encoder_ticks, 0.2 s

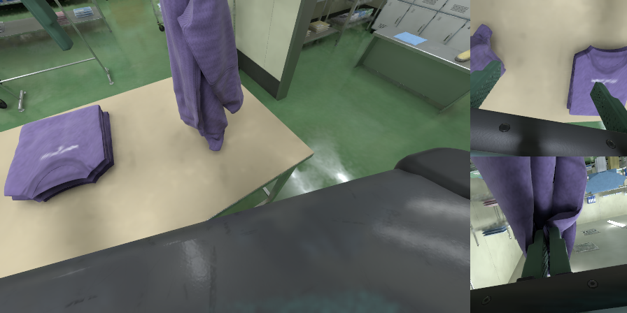R joints 140 29 -73 99 -124 69 -124, 598 -53 1380, 91 34 -25, -35 94 -1, 5. L joints 140 36 -77 90 111 -116 61, 473 203 1220, 2 0 -100, 0 100 0, 110. Torso joints 423. Base. Head -15 58. Camera 172 -18 1317, 51 -14 -85, -26 -97 0
3641,2378,1220,3169,636,2832,642,5,3636,2463,1170,3074,3312,730,2739,110,423,0,0,2048,1876,2708

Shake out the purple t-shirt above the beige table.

3595,2379,1211,3167,623,2816,644,0,3587,2459,1169,3064,3294,736,2727,110,448,0,0,2048,1877,2708
